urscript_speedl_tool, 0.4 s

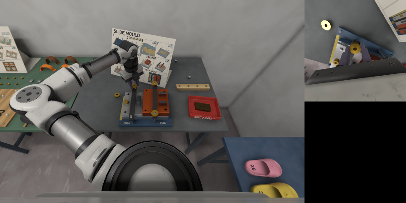R -104 521 489, -1 100 1, 79 0 62, 31. Base. Head 0 54. Camera 605, 0 81 58, 100 0 0

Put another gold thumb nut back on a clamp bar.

speedl(in_tool([-0.001, -0.001, 0.001, 0.00, 0.02, 2.06]), a=5)
rq_move(254)
set_base([0.000, 0.000, 0.000])
set_head([0.00, 0.00])
